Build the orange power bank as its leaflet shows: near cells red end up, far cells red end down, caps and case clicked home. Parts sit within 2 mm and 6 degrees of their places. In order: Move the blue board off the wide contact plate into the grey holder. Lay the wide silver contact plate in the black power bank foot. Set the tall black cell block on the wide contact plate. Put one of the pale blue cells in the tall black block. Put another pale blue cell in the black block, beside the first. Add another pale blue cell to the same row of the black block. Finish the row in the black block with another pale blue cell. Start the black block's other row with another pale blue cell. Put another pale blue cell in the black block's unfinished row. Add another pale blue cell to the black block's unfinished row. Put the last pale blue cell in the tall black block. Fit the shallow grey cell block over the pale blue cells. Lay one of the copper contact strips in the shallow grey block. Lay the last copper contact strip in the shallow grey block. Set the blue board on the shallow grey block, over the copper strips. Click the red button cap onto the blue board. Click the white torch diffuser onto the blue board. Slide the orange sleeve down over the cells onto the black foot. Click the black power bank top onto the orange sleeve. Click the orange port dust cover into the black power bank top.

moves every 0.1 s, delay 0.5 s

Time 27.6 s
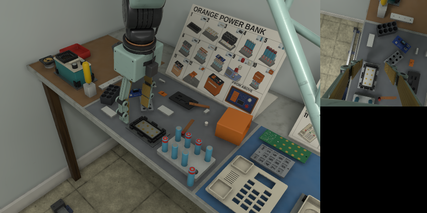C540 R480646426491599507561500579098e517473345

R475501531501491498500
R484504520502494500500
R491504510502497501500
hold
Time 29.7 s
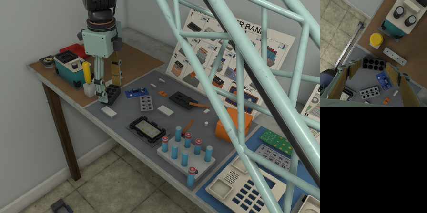C540 R456651457500600500532500595100e499509363

hold
hold
hold
hold
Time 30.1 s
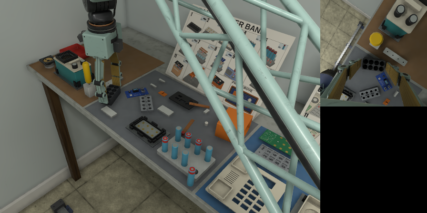C540 R456651457500600500532500595100e499509363

hold
R500496499500499500500
R502492497500497500500
R509488489500492501500
R518487480500485501500
R528488467499477502500
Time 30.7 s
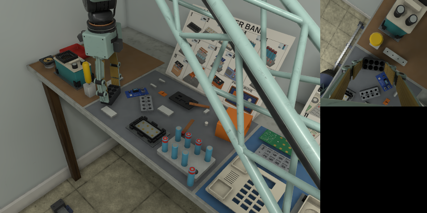C540 R456651457500600500532500595085e499509363

R535491457498470502500
R541495451497465501500
R543496450496464501500
R543498449495464500500
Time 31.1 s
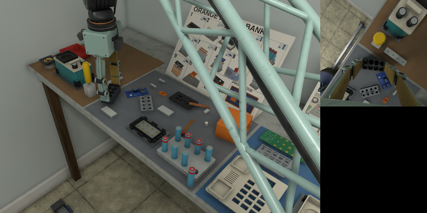C540 R458649455500600500526500596085e500505362

R541498451495465500500
R536499458495469499500
R529501466495475498500
R518504479496484498500
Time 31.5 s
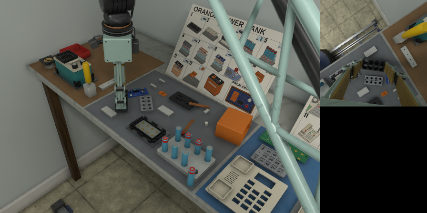C540 R471645439497600501485499599085e509486353

R509503490497492498500
R503502497498497499500
hold
hold
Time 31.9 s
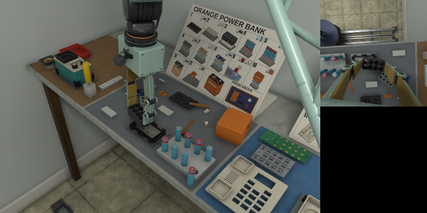C540 R488645418496600497440500580085e518473346

hold
hold
hold
hold
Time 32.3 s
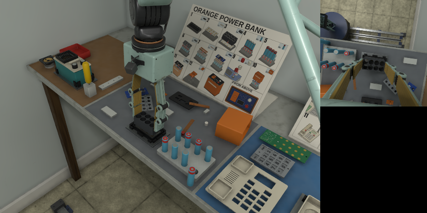C540 R493646412498600493428504569085e520472345

R500502500
R500504500
R500504501
R500502501
R500501502501500500500
hold
R500501500503500499500
R499501499504500499500
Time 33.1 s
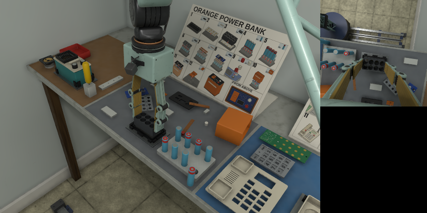C540 R493647412498600492428504569085e520473346

R499502498505500498500
R500503498504500498500
R500503499503500499500
R500502499
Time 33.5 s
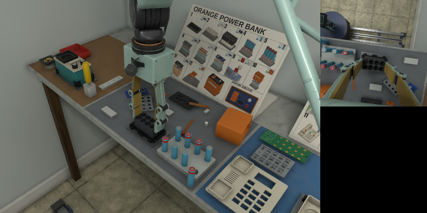C540 R493647413498600493428503569085e520473346

hold
hold
R500501500
hold
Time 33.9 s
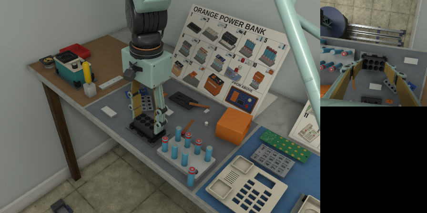C540 R492648412500600499428501570085e518471344

R500501500500500500510
hold
hold
hold
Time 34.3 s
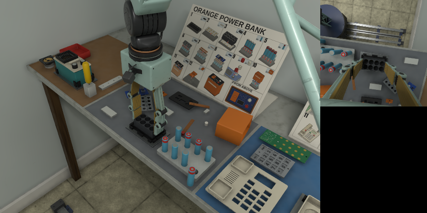C540 R492649412500600500428500569085e518471344

hold
hold
hold
hold
R500493500
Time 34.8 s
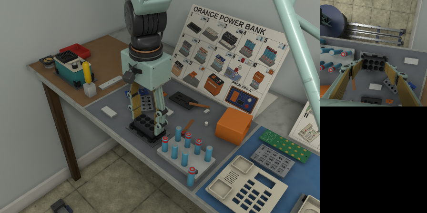C540 R492649412500600500428500569094e518471344

R501485499500501500500
R504476498500505500500
R508472496500510500500
R515475493500519500500
R522482489500528500460
R529491486499536500460
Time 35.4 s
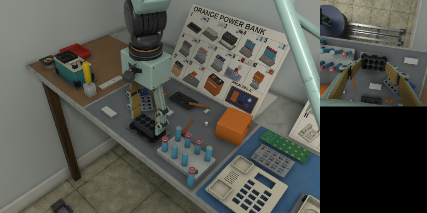C540 R492647412500600500428500569095e518471343

R532495484499540500460
R532498484499540500460
R531499484499539500460
R527500486499534499460
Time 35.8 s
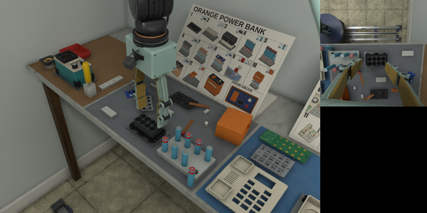C540 R497637410500600501444499583095e521464337

R522501489499527499474
R513503494499516499500
R507502497499508499500
R502502499499503499500
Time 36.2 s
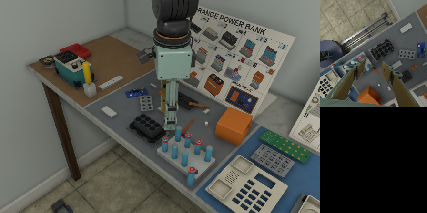C540 R510635403499600501498499600060e529458333

hold
hold
hold
hold
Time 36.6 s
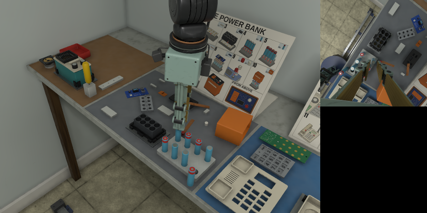C540 R518636399499600501531499595027e535455331

hold
hold
R500504500
R500508500
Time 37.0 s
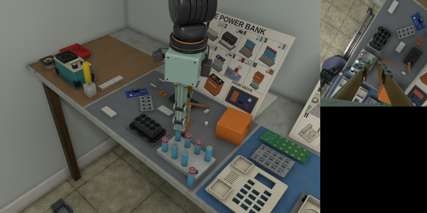C540 R518636399500600500533500594027e535455332

R500513500
R500514500
R500512500
R500506500
hold
R500500500
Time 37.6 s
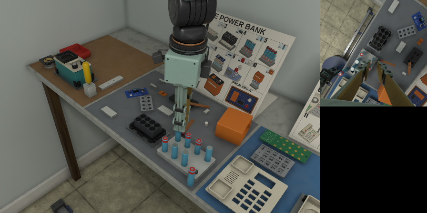C540 R518638399500600500533500594027e534456333

R500501500500500500483
hold
R500500500
hold
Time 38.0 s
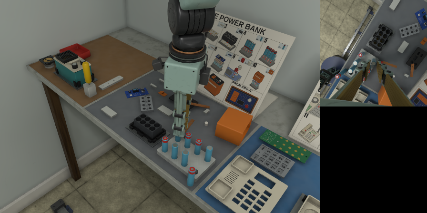C540 R518642399500600500533500594027e534459336

hold
hold
R500500500500500500493
hold
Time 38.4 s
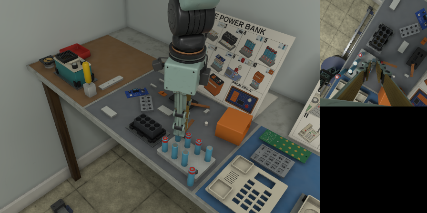C540 R518643399500600500533500594017e534459336

hold
R500492500
R499484501
R495473503500502500500
R488469507500505500500
R476472515499510500500
R464479525499515500500
R454492532499520500500
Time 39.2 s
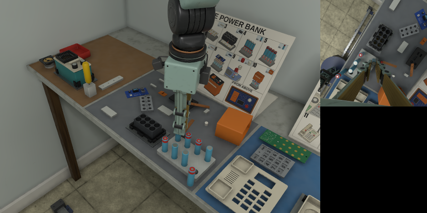C540 R518641399500600500533500594017e534459335

R451500534500522500500
R457506529501518501500
R467509522502513501500
R482510512503508502500
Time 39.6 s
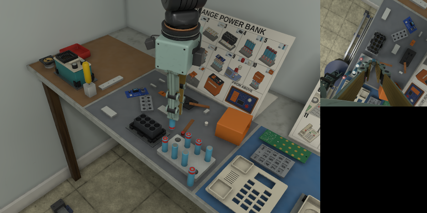C540 R511628403500600500543500590017e533454329

R492509505502504502500
hold
hold
R500500500
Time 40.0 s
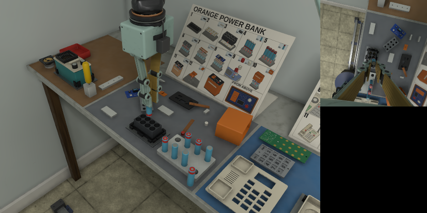C540 R493628416502600498566500575017e522462336

hold
hold
hold
hold
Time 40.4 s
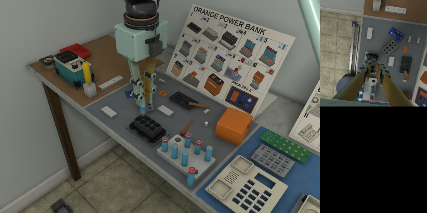C540 R490631418500600500570500572017e520465338

R500502500
R500505500
R500506501501499499500
R499507501
R499512500
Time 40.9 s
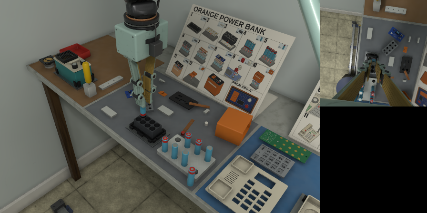C540 R490631418500600500570500572017e520465338

R500518500
R501517500
R500511500
R500505500
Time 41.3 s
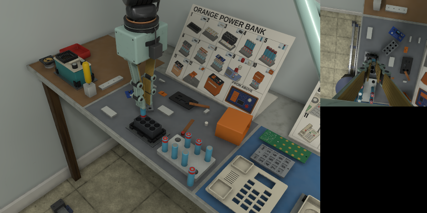C540 R490633418501600500569499572017e519466339

hold
hold
R500500500500500500510
R500500500499500500509
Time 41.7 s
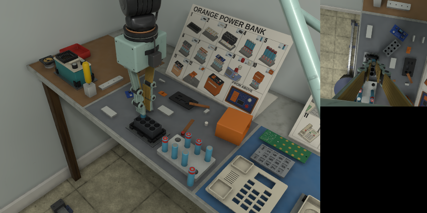C540 R490639418501600500569499572017e518469342

hold
hold
hold
hold
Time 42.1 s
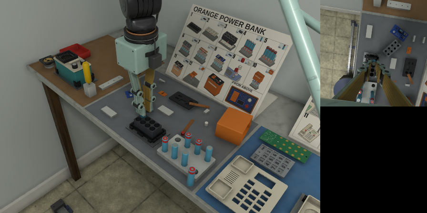C540 R490640418501600501569499572017e518469342

hold
hold
R500495500
R501489499
R504482494
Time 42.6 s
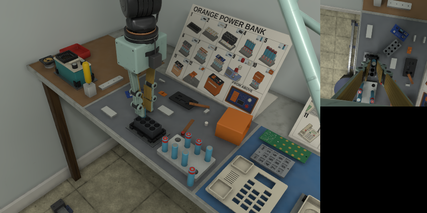C540 R490640418501600500569499572026e518470342

R509481487
R516486475
R523493466
R528500458
R530503455499501500500
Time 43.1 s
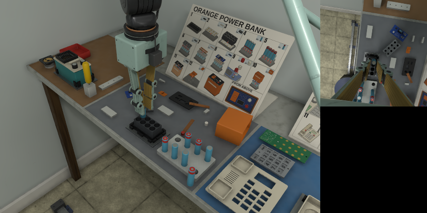C540 R490637418501600500569499572026e518469341

R531504453
R530504454
R525505461
R520506471
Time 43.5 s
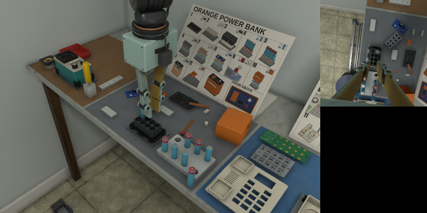C540 R497632407500600501569499572026e522460334

R513506482
R506504491
R501502497
hold
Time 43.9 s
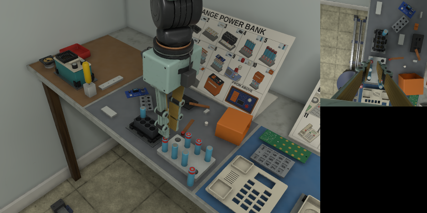C540 R509634387499600502569499572026e529451325

hold
hold
hold
hold
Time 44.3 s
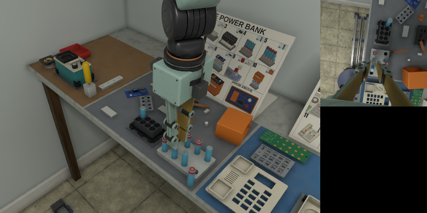C540 R514636381500600501570499572026e532449323

hold
R500504500
R500509500
R500513500
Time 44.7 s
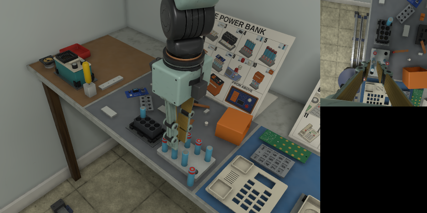C540 R514636381500600500570500572026e531450323

R500514500
R500511500
R500506500
hold
hold
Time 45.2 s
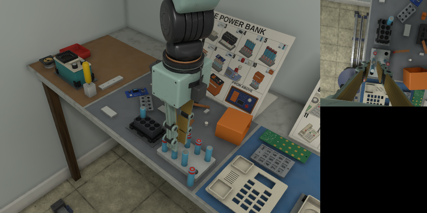C540 R514638381500600500570500572026e531451325

R500501500500500500484
hold
R500500500
hold
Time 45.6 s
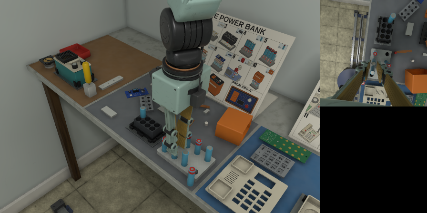C540 R514642381500600500570500572026e530453328

hold
hold
hold
hold
R500494500
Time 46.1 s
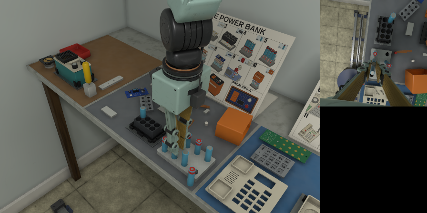C540 R514642381500600500570500572017e530453328

R500487500
R502478501
R505475504
R509478509
R510485514
R503492521499500500500
R492497528
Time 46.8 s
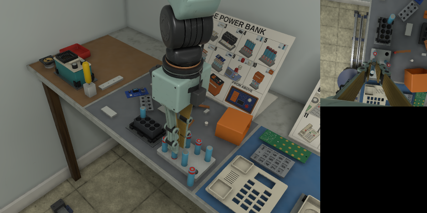C540 R514640381500600500570500572017e530452326

R477500535
R467500540
R461499542
R461500541
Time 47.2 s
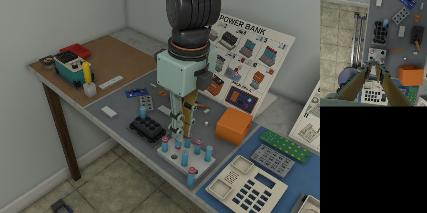C540 R517631384500600500569500572017e534448322

R466501535
R473503528
R483503517
R492503508
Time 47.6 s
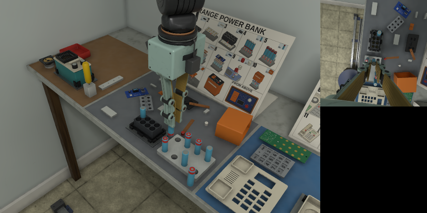C540 R509630398501600498569501572017e530454328

hold
R500500501
hold
R500500500
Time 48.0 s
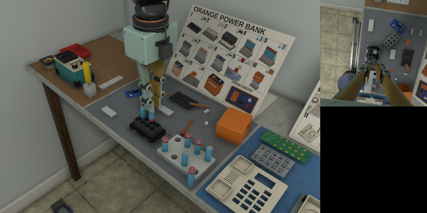C540 R495630413502600498569500572017e522462336

hold
hold
hold
R500502499
